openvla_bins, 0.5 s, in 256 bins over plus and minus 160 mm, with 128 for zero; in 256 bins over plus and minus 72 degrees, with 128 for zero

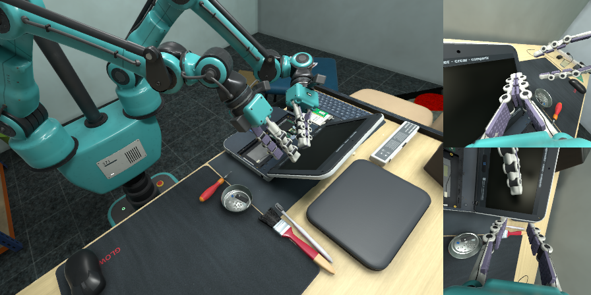R 149 12 566, 64 68 36, 45 6 -89, 46. L 218 -16 621, -10 91 -40, -88 -27 -40, 0. Camera 620, -11 -69 -71

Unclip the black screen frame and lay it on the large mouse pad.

175 124 120 111 129 141 109 141 130 121 128 128 128 0
